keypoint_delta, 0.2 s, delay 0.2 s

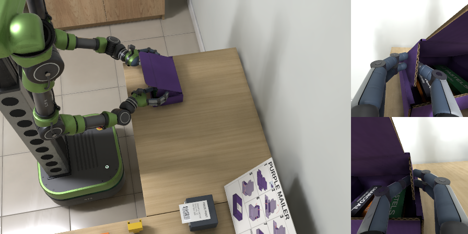R -15 1566 978, 96 -2 27, 27 0 -96, 0, tips 0 0 142, 12 14 147, -12 15 145. L -55 1564 1170, 100 -2 -1, -1 0 -100, 0, tips 0 6 143, 12 -11 146, -12 -12 144. Base. Camera 2434, 2 88 48, 100 -2 0

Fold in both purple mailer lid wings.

R501501499501501500501501500t500512492i500490496m500493497 L501502502500502495500502506t500502500i500496500m500498500 B500500500
